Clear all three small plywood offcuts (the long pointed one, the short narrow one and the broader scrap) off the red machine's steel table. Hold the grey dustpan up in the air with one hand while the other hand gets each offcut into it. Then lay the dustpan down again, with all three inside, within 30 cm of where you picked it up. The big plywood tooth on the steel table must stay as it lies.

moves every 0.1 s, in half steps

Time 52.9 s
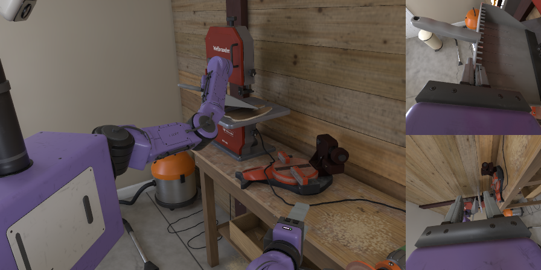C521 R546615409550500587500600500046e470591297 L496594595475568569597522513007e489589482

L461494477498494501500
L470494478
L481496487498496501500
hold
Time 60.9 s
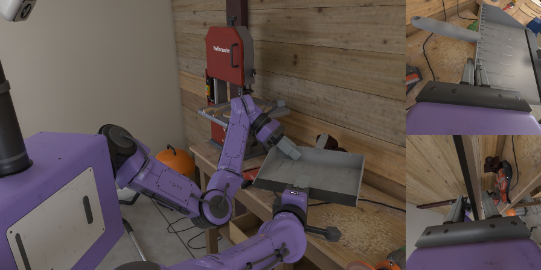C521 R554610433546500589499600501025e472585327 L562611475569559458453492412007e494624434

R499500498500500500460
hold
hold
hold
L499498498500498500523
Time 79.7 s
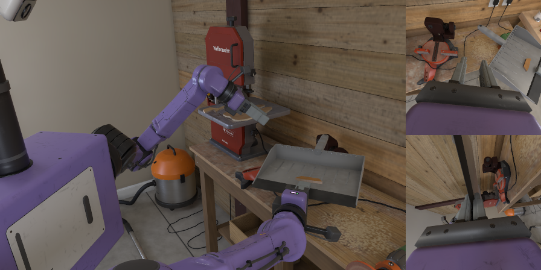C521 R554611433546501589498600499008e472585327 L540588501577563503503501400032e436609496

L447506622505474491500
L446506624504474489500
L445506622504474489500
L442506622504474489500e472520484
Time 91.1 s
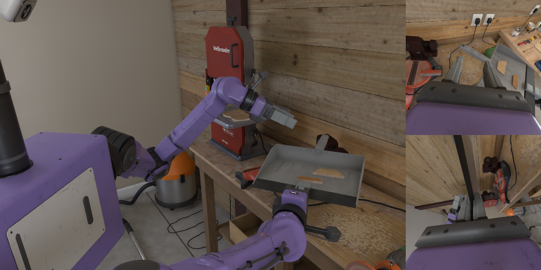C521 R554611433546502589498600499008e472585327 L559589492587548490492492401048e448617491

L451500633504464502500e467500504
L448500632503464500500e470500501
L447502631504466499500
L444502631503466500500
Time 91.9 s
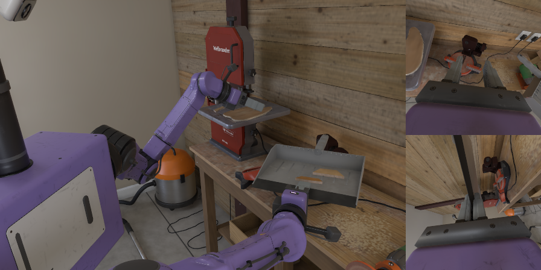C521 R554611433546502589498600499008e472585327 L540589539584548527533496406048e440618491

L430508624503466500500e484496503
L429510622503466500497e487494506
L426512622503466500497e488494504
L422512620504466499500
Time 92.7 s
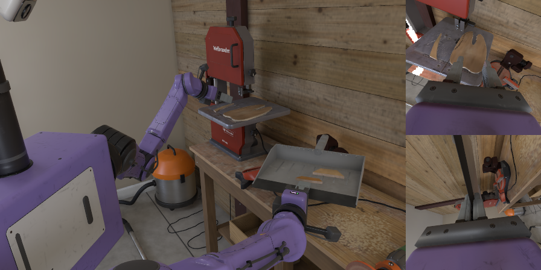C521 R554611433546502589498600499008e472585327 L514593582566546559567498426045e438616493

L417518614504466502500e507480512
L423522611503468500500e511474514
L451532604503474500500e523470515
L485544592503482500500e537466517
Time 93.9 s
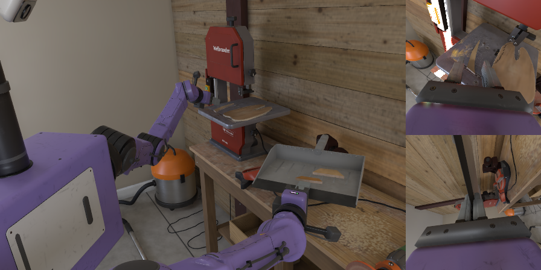C521 R554611433546502589498600499008e472585327 L504604612551545573582500443042e447606497

hold
L506510511500500500497
L513520523
L519530533
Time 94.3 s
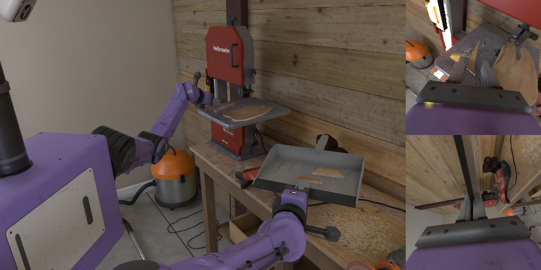C521 R554611433546501589498600499008e472585327 L505606614551545573582500443039e449604498

L521534535
L518534529
L514528520
L506516511
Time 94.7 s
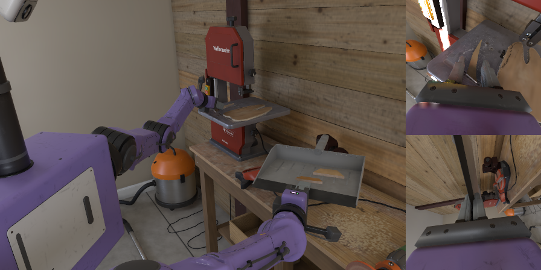C521 R554611433546502589498600499008e472585327 L508612620551545573582500443039e454596500

hold
hold
L499500498500500500497
hold
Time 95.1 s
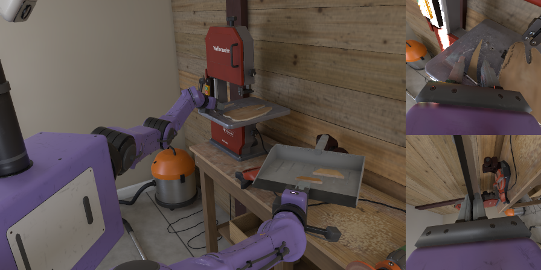C521 R554611433546502589498600499008e472585327 L509613620551545573582500443036e455594500

L499500498500500500497
hold
L499500498500500500497
hold
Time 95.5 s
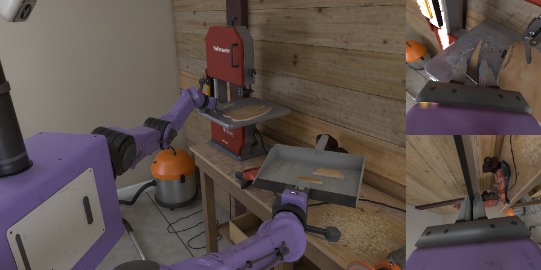C521 R554611433546502589498600499008e472585327 L509613620551545573582500443030e455595500

L497500500500500500497
hold
L498500501500500500497
L500500500
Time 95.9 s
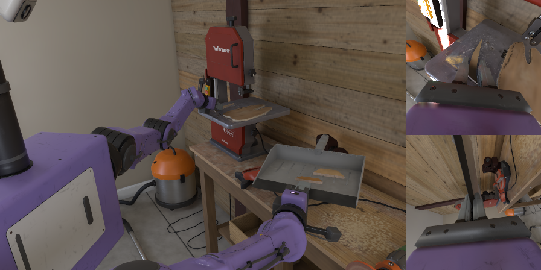C521 R554611433546501589498600499008e472585327 L509613620551544573582500443024e455595500

L500500500500500500497
hold
L499500498500500500497
hold
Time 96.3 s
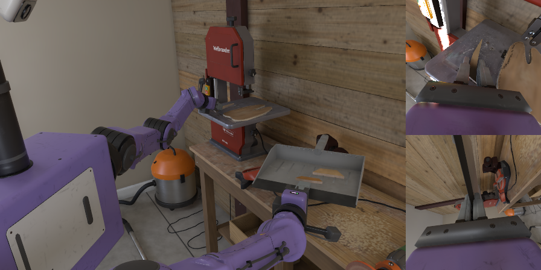C521 R554611433546502589498600499008e472585327 L509613620551544573582500443021e455595500

L499498498500500500497
L497484497
L495470494500500500497
L492462491
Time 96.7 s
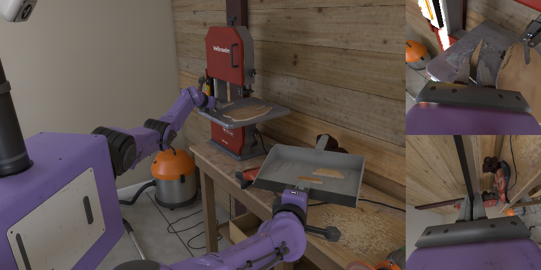C521 R554611433546502589498600499008e472585327 L508611620551544573582500443020e455596500

L490466488
L491478489
hold
hold
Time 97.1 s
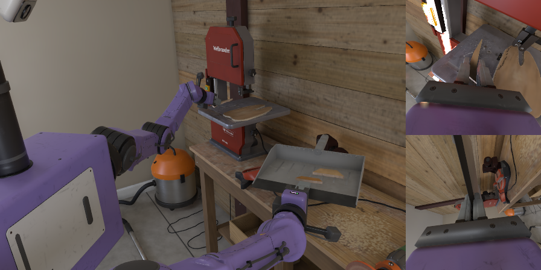C521 R554611433546501589498600499008e472585327 L507607618551544574582500443020e453598499

L500500500
hold
L497498497
L483494483
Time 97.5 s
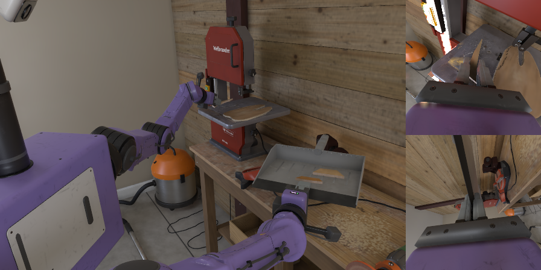C521 R554611433546502589498600499008e472585327 L507607618551544573582500443020e453598499

L464492465e457558486
L445486439500502500500e433582475
L439482415500506500500e423588465
L466478394498514501500e430576461
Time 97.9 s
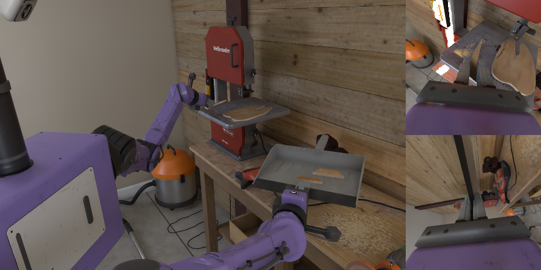C521 R554611433546502589498600499008e472585327 L498605607553544573581500441020e443611496

L505474380498522501500e444558466
L546474375497528503500e461538475
L567476376497532503500e472526481
L574476378496534501500
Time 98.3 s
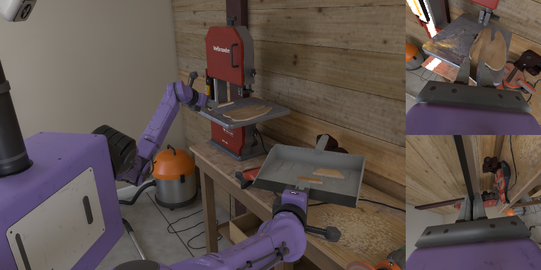C521 R554611433546502589498600499008e472585327 L505600585563546563570500429020e435620490

L575476377496536501500
L573476377497536503500
L570478374497536503500
L569480372497536503500e492502496
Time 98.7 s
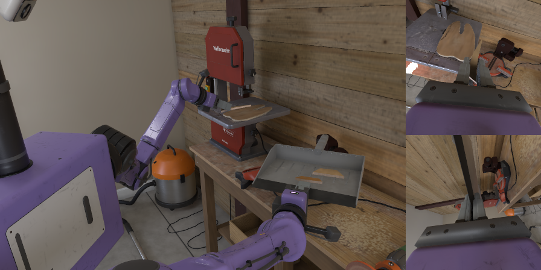C521 R554611433546502589498600499008e472585327 L518596563574548547554500416020e433622488

L566480372496534501500e494500499
L562482370496534501500
L559484367496536501500
L557484367497536503500
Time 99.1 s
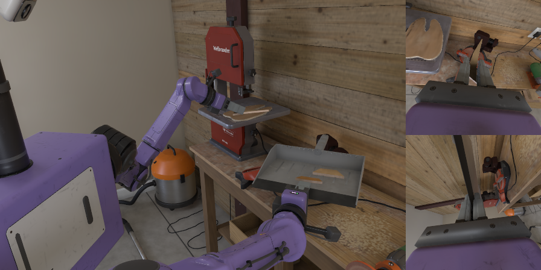C521 R554611433546502589498600499008e472585327 L528593540581550530536498407020e432622488

L555486365497536503500
L552486365497536503500
L550488362496536501500e512494506
L547488361496536501500
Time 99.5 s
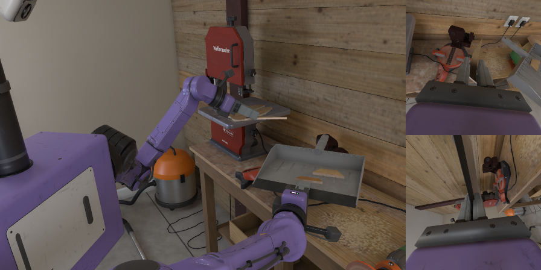C521 R554611433546502589498600499008e472585327 L537591516585551512515497401020e434622488

L543492359497536503500
L539492360497536503500
L537494359497536503500
L535496359496536501500
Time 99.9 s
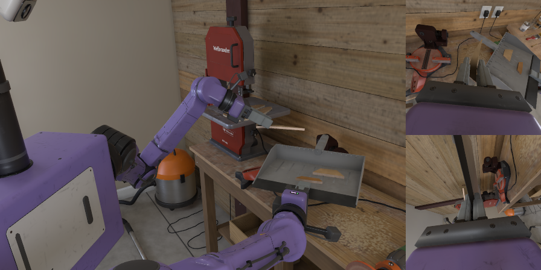C521 R554611433546502589498600499008e472585327 L544590491585553492494495400020e438621489

L532496358496536501500
L529496358496536501500e535486508
L527500359497536503500e536482509
L525520369497534503500e531492503
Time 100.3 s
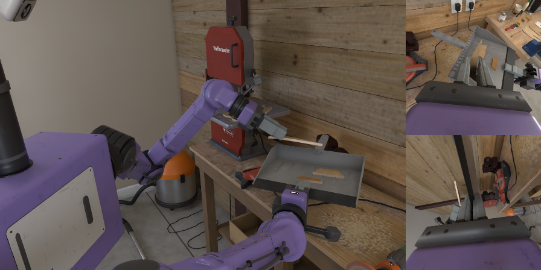C521 R554611433546502589498600499008e472585327 L549590466580554474473493404020e444619490

L523544386497530503500e521506494
L518570424497520500500e496526483
L511582460
L506578488
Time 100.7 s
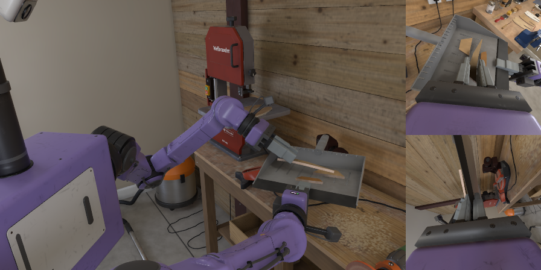C521 R554611433546502589498600499008e472585327 L553603453576554464463492408020e445622488

L500560497500502500513
L500534500
hold
hold
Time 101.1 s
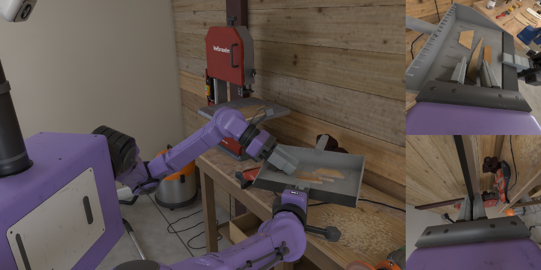C521 R554611433546502589498600499008e472585327 L553609453576554464462492408033e442626486

hold
hold
L497478500
L496456501
L496426508
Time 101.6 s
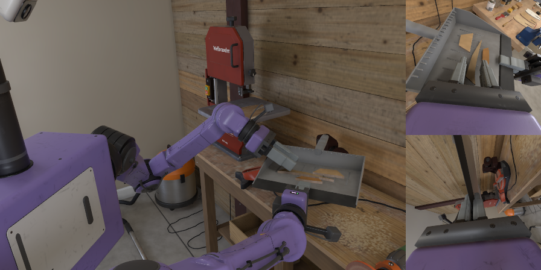C521 R554611433546502589498600499008e472585327 L552604454576554464462492408033e443624487

L500416523500502503500
L511436555501506504500
L522470585503510507500
L530502597503512507500
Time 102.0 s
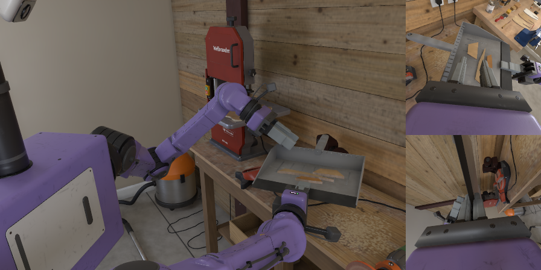C521 R554611432546501589498600499008e472585327 L555595464573557461458492409033e449617491

L529514593503512507500
L522514572502510506500e510468515
L514510553503506503500e506472513
L507504528e502484509
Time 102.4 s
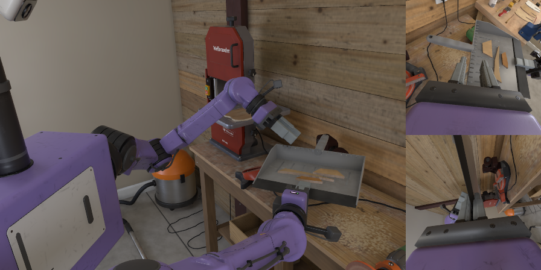C521 R554611433546502589498600499008e472585327 L559597477568560458453491412033e452611494

Le503494503
L500500500501500502500
hold
L499500498
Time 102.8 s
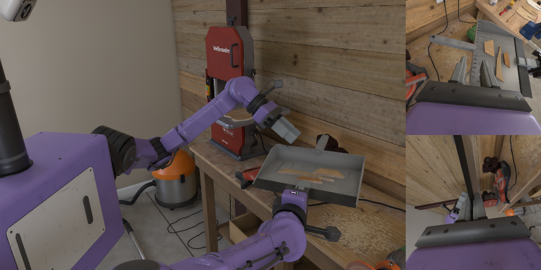C521 R554611433546502589498600499008e472585327 L560597477568560458453491412033e452610495

L499502498
L502516496
L504536492
L507552489
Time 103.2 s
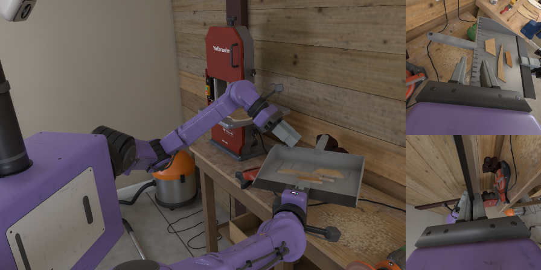C521 R554611433546502589498600499008e472585327 L560601477568560458453491412033e451611494

L508560488
L508556488
L504544489500502500500
L502526493
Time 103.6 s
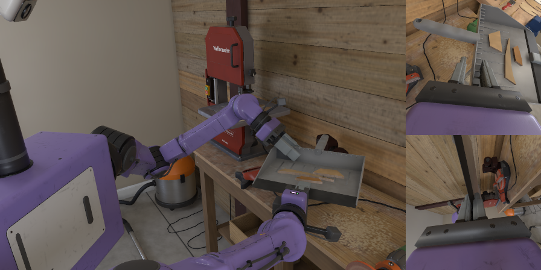C521 R554611433546502589498600499008e472585327 L561611475568560458453491412033e450616492

hold
hold
L499498498500500500466
hold
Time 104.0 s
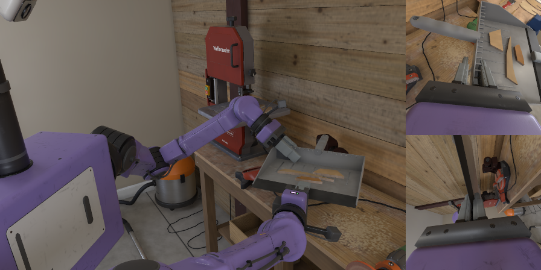C521 R554611433546502589498600499008e472585327 L562612475567560458453491412010e450616491

hold
hold
hold
hold
R500498500502500499538
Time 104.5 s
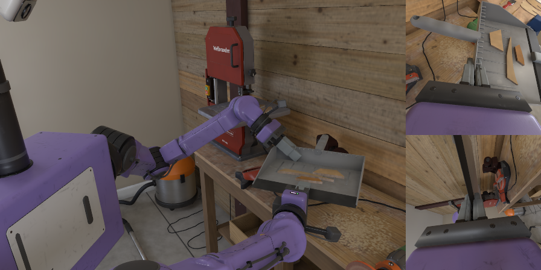C521 R554611433546501589498600499009e472585327 L562612475568560458453491412007e450616491

hold
hold
hold
R494500489
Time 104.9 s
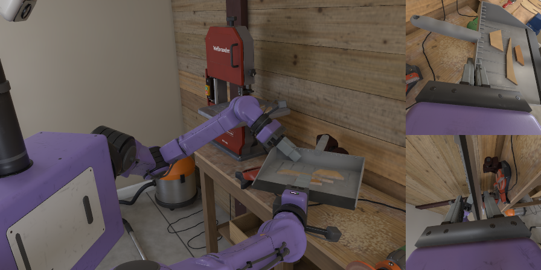C521 R554611433546501589499600500046e472585327 L562612475567561458453492412007e450616492

R486500473
R473500447
R461496423 L499496498
R453490407 L500500500497496500500
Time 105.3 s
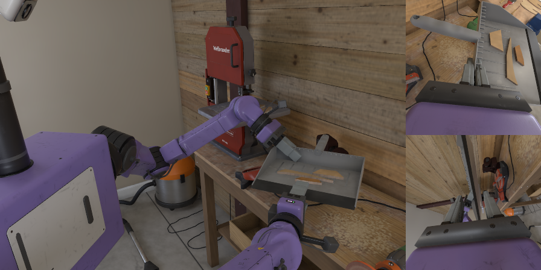C521 R549611423547501588499600500046e473586314 L562612475567561458453492412007e450616492

R445482398 L504504502497490500500
R445476400 L509512505499482498500
R448472408 L515518509499474498500
R458472423 L517526512499468498500
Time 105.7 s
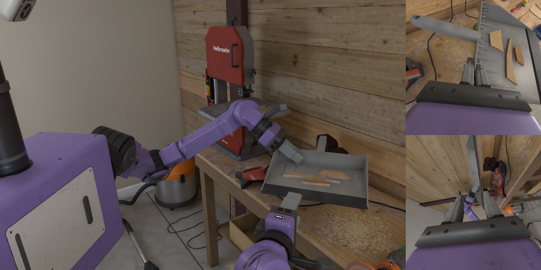C521 R540607406547501588499600500046e469588291 L564615476572561467464492407007e449618490

R469478443 L521530514497464500500
R479484465 L521532516497462500500e494520487
R489494483 L521532516497462500500e497518487
L520532515497462497500e499518486
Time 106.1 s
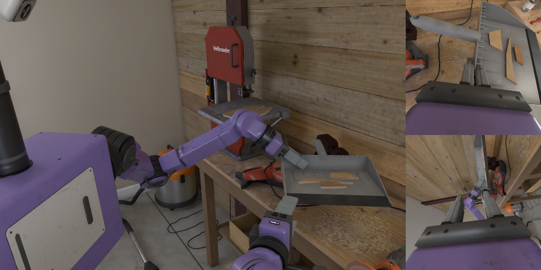C521 R537604399546501589499600500046e466587282 L568621479578561485488491401007e448622488

L521530514497462497500
L521530514497462497500
L520530515499462498500
L518528522500462497500e527554442
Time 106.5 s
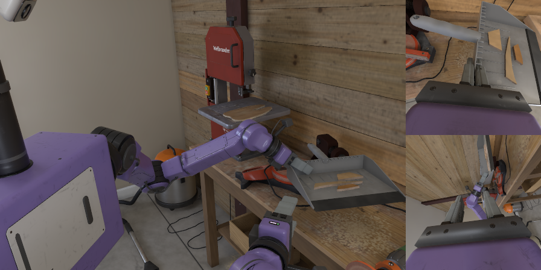C521 R537604399546501589499600500046e466587282 L572627482580560505513491401007e450625485

L515528519499464498500e550592377
L517528512496466498500e563600343
L518530503496464498500e563574346
L518536506499462498500e552546370
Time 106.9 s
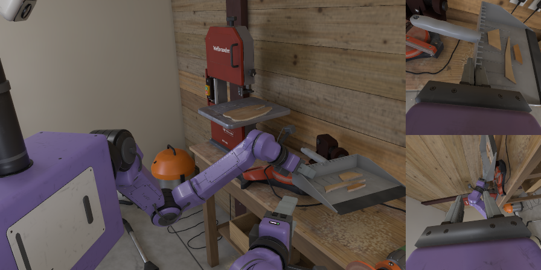C521 R537604399546501589499600500046e466586282 L575632485577560523535491407007e459639463

L516552510499462498500e537532387
L514572511499466498500e525522395
R498498501 L511594507502474499500e517518388
L508606501503484500500e514512381
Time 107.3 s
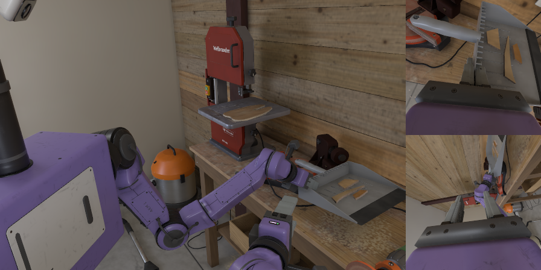C521 R537604400546501589499600500046e466586282 L578646487570560539554491416007e465644443

L505612496503490500500e514502381
L502608493503494500500e517492394
L501598494504496502500e518486414
L498584494504500502500e516486438
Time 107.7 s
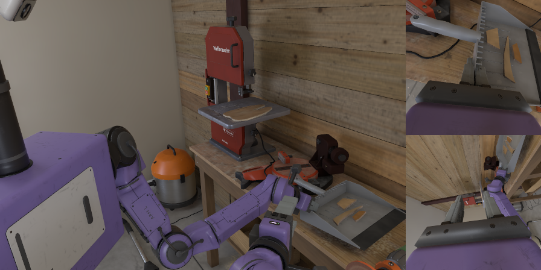C521 R537604399546501589499600500046e466586282 L579665486568560543557494418007e468643424

L497564497504500502500e509492464
L497548497504502502500
L499532498504500502500
L499522498504500502527
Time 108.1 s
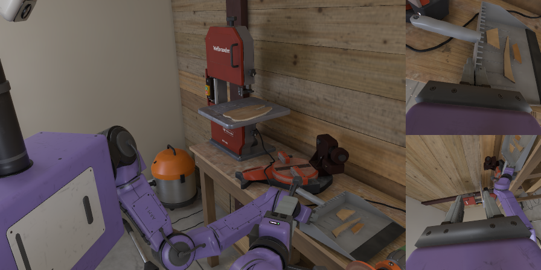C521 R537604399546501589499600500046e466586282 L579674486567560544557497418008e469642419

L499512498
L499506498
hold
hold
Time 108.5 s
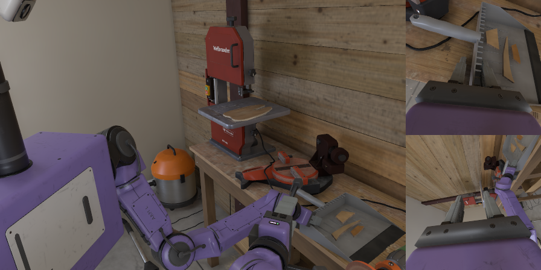C521 R537604399546501589499600500046e466586282 L579675486567560545557498418034e469642419

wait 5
R501500502 L500500503
hold
hold
L500500500
hold
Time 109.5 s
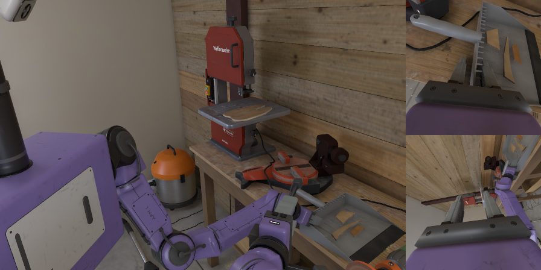C521 R537604400546501589499600500046e466586282 L579675486567560545557498418034e469642419

hold
L493480495
L487456490
L476424483
L471404480e485502479
